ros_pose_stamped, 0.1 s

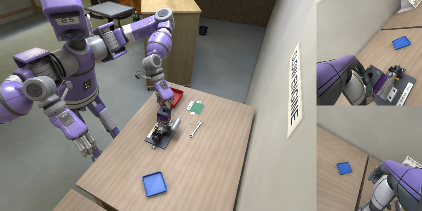R 428 -272 262, 0 0 -100, 100 -1 0, 69, tips 15 5 125, 21 89 125, 4 89 126, -12 89 122. L 472 125 156, -1 0 -100, -97 24 1, 0, tips 18 -35 106, 19 -56 108, 7 -43 66, -10 -42 59. Base. Camera 876 -425 796, -46 58 -68, 79 61 -1
right_pose: {position: {x: 0.4281, y: -0.2724, z: 0.2615}, orientation: {x: -0.709, y: -0.705, z: 0.001, w: 0.002}}
right_gripper: {position: 0.0689}
right_thumb: {thumb_x: 0.0152, thumb_y: 0.0049, thumb_z: 0.1245}
right_index: {index_x: 0.0213, index_y: 0.0888, index_z: 0.1254}
right_middle: {middle_x: 0.0043, middle_y: 0.0888, middle_z: 0.1255}
right_ring: {ring_x: -0.0124, ring_y: 0.0889, ring_z: 0.1221}
left_pose: {position: {x: 0.4724, y: 0.1251, z: 0.1563}, orientation: {x: 0.617, y: -0.787, z: -0.004, w: 0.001}}
left_gripper: {position: 0.0000}
left_thumb: {thumb_x: 0.0176, thumb_y: -0.0351, thumb_z: 0.1061}
left_index: {index_x: 0.0185, index_y: -0.0557, index_z: 0.1081}
left_middle: {middle_x: 0.0066, middle_y: -0.0434, middle_z: 0.0665}
left_ring: {ring_x: -0.0102, ring_y: -0.0417, ring_z: 0.0593}
base: {forward: 0.0000, left: 0.0000, turn_left: 0.000}

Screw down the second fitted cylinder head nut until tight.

right_pose: {position: {x: 0.4282, y: -0.2727, z: 0.2616}, orientation: {x: -0.709, y: -0.705, z: 0.001, w: 0.002}}
right_gripper: {position: 0.0691}
right_thumb: {thumb_x: 0.0154, thumb_y: 0.0051, thumb_z: 0.1245}
right_index: {index_x: 0.0213, index_y: 0.0887, index_z: 0.1254}
right_middle: {middle_x: 0.0043, middle_y: 0.0887, middle_z: 0.1255}
right_ring: {ring_x: -0.0123, ring_y: 0.0883, ring_z: 0.1221}
left_pose: {position: {x: 0.4724, y: 0.1251, z: 0.1553}, orientation: {x: 0.463, y: -0.886, z: -0.004, w: 0.001}}
left_thumb: {thumb_x: 0.0185, thumb_y: -0.0430, thumb_z: 0.1020}
left_index: {index_x: 0.0206, index_y: -0.0467, index_z: 0.1031}
left_middle: {middle_x: 0.0066, middle_y: -0.0444, middle_z: 0.0652}
left_ring: {ring_x: -0.0102, ring_y: -0.0425, ring_z: 0.0576}
base: {forward: 0.0000, left: 0.0002, turn_left: 0.000}
